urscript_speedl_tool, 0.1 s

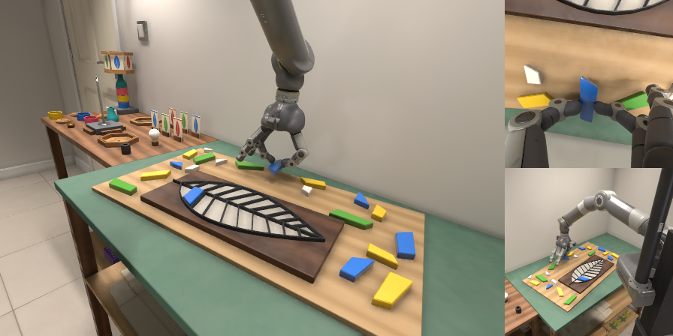R 89 281 700, -4 100 3, -88 -4 48, 19, tips 0 -23 159, 30 105 172, 0 19 160, -30 104 172. Base. Camera 339, 2 39 92, 100 -6 0

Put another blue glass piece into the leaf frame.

speedl(in_tool([0.161, 0.051, -0.062, 0.00, 0.01, -0.24]), a=5)
rq_move(248)
set_thumb([0.000, 0.000, 0.000])
set_index([0.000, 0.000, 0.000])
set_middle([0.000, 0.000, 0.000])
set_ring([0.000, -0.033, 0.011])
set_base([0.000, 0.000, 0.00])
